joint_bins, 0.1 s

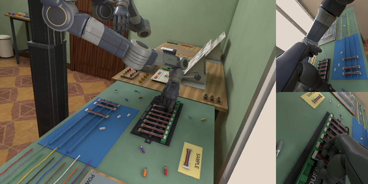R joints -14 69 -85 33 53 -107 146, 538 -50 15, 0 -1 -100, -15 -99 1, 3, tips 17 34 106, 18 59 107, 6 45 62, -10 43 56, -22 42 51. L joints 40 76 -43 144 97 -82 25, 223 21 319, 6 -25 -97, -23 94 -26, 96, tips 15 12 123, 21 -106 124, 4 -106 125, -13 -107 122, -28 -104 102. Torso joints 582. Base. Camera 474 -884 490, -11 89 -44, 98 18 12

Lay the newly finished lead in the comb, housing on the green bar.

127 127 128 127 128 129 128 0 128 128 128 128 128 128 128 128 128 128 128 128 128 128 128 128 128 128 128 128 128 128 255 128 128 128 128 128 128 128 128 128 128 128 128 128 128 128 128 128 128 128
